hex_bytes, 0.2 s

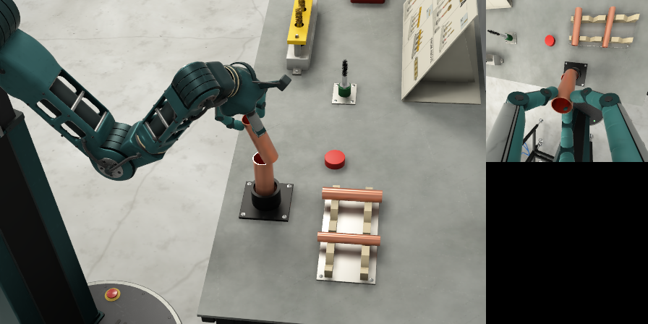R -67 1031 1129, 19 95 25, -53 32 -78, 27, tips 0 -25 152, 13 7 147, -22 13 152. Base. Camera 1308, -6 71 70, 100 8 0

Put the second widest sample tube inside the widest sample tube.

72C7E280383C7AF8CEE998008008007FE80D80980080080D800800800
